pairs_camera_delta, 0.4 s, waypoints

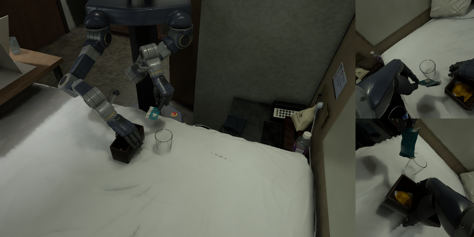R -214 91 1048, -2 73 68, 93 26 -25, 96, tips 15 -11 123, 21 106 124, 4 103 126, -13 103 121, -27 102 104. L -78 -47 1044, -18 84 51, -76 -45 47, 0, tips 8 -39 124, 17 -50 125, 7 -45 63, -10 -43 56, -22 -42 51. Base. Camera 1481, 1 -73 -68

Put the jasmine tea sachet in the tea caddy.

R: position x=+0 y=-9 z=-9 thumb thumb_x=+0 thumb_y=+1 thumb_z=+1 index index_x=+1 index_y=+3 index_z=-1 middle middle_x=+0 middle_y=+0 middle_z=+0 ring ring_x=+0 ring_y=+1 ring_z=+0 little little_x=-1 little_y=+3 little_z=-2 | L: position x=+0 y=+0 z=+0 thumb thumb_x=+11 thumb_y=-40 thumb_z=-20 index index_x=+7 index_y=+36 index_z=-22 middle middle_x=+0 middle_y=+0 middle_z=+0 ring ring_x=+0 ring_y=+0 ring_z=+0 little little_x=+0 little_y=+0 little_z=+0 | base forward=+0 left=+0 turn_left=+0.0
